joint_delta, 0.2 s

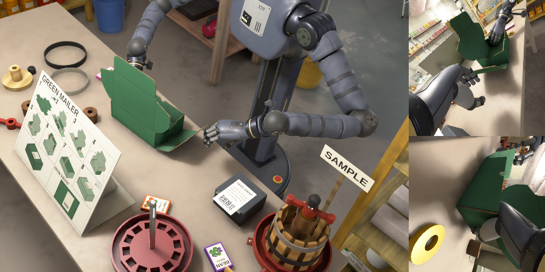R joints 31 44 -51 101 63 -32 -78, 574 -129 27, 76 6 -64, -10 99 -2, 4, tips 15 36 123, 19 55 125, 5 56 125, -13 57 122, -27 57 109. L joints -4 58 -2 120 83 -50 -29, 451 251 106, 21 -24 -95, -62 72 -32, 39, tips 15 -20 124, 21 -74 125, 4 -74 125, -12 -75 122, -27 -77 109. Torso joints 688. Base. Camera 1146 917 1140, -47 -50 -73, -79 61 10

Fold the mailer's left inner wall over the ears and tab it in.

R489495496487498532477496t503526488i500486494m499492497r500497499l500499500 L555456435449483502469501t500500500i500500500m500500500r500500500l500500500 B500500500
